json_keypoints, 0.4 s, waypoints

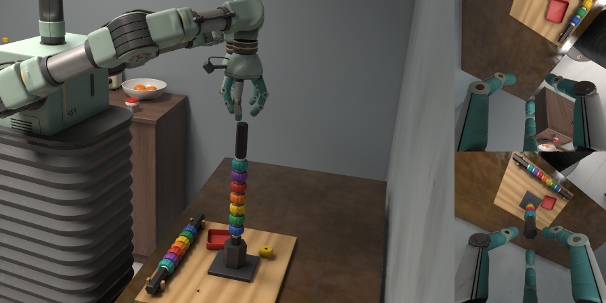R 546 58 468, 0 0 -100, -15 99 0, 46, tips 0 -31 146, 26 16 146, -27 16 146. L 432 335 407, 6 14 -99, -40 -90 -15, 57, tips 0 37 147, 32 -18 147, -32 -18 147. Base. Camera 1036 -1240 925, -35 86 -38, 92 39 5
{"right": {"points": [545.6, 57.8, 587.9, 550.6, 25.2, 467.9, 540.8, 90.3, 467.8], "thumb": [0.0, -31.2, 146.4], "index": [26.4, 15.6, 146.4], "middle": [-26.7, 15.6, 146.4]}, "left": {"points": [425.0, 317.8, 525.4, 416.7, 299.6, 400.9, 447.5, 369.6, 412.7], "thumb": [0.0, 37.2, 146.8], "index": [31.6, -18.0, 146.8], "middle": [-31.6, -18.4, 146.8]}, "base": [0.0, 0.0, 0.000]}

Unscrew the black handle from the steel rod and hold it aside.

{"right": {"points": [549.5, 59.6, 539.0, 554.0, 26.6, 419.1, 545.4, 92.4, 419.0], "thumb": [0.0, -31.4, 146.5], "index": [26.6, 15.9, 146.5], "middle": [-27.0, 15.8, 146.5]}, "left": {"points": [425.4, 317.7, 525.3, 416.9, 299.2, 400.8, 447.9, 369.8, 412.7], "index": [31.9, -18.1, 146.9], "middle": [-31.8, -18.7, 146.9]}, "base": [0.0, 0.1, 0.000]}
